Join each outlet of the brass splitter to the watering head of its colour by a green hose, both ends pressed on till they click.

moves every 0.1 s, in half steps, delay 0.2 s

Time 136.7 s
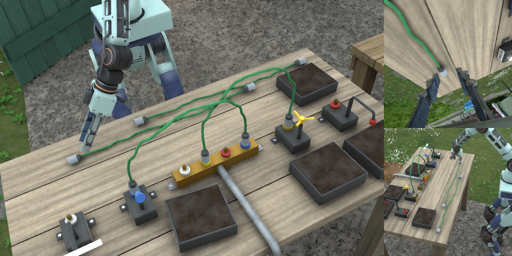C546 R391715444446578469539490408046e437595526

R477516502506486524500
R489512501503492515500
R496504499500496506500
hold
R500500500500500500500
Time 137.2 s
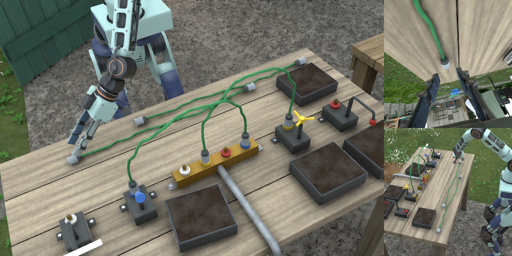C546 R387717444438571466548500412046e445601524

hold
R497510497500500500497
R488524495500502500500
R484536494500504500496
R488542495
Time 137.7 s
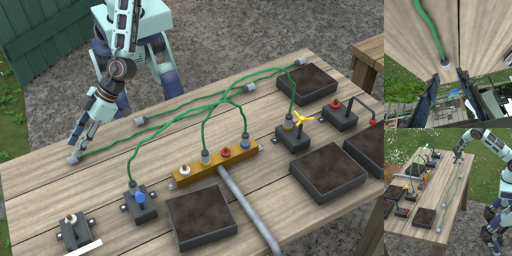C546 R385721444438571467547500412041e446603523

R493536496500502500500
R496526499
R499516502
hold
hold
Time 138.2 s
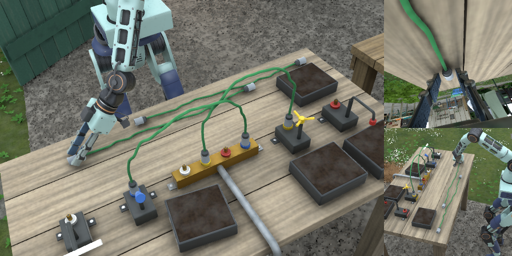C546 R383728443437571468546500411041e447610518

hold
R500500500500500500460
hold
hold
hold
hold
